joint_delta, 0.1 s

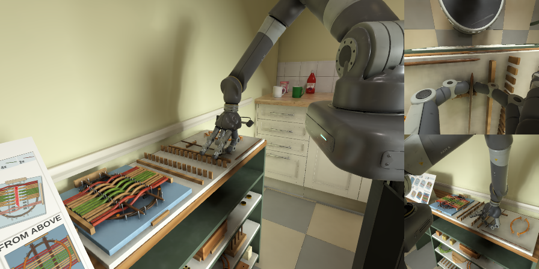R joints 81 51 37 113 -45 37 -95, 393 -329 32, 9 17 -98, 46 87 19, 9, tips 0 -17 158, 30 125 157, 0 15 160, -30 125 157. Torso joints 839. Base. Camera 309 518 390, 20 -93 -31, -98 -20 -4

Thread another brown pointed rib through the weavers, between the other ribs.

R500499500501500500500494t500505500i500500500m500496500r500500500 B500500500
